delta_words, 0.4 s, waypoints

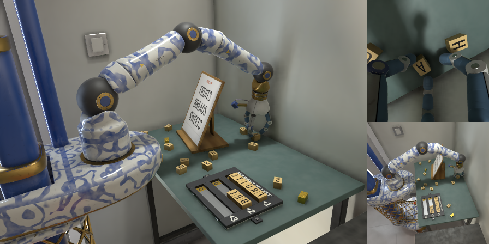R 253 486 1091, -8 98 15, 54 -8 84, 44, tips 0 -30 147, 26 15 146, -26 15 147. Base. Camera 523, -3 36 93, 100 8 0

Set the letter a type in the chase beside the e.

R left 1 down 10 away 2 tipaway 0 open 1t500500500i500500500m500500500
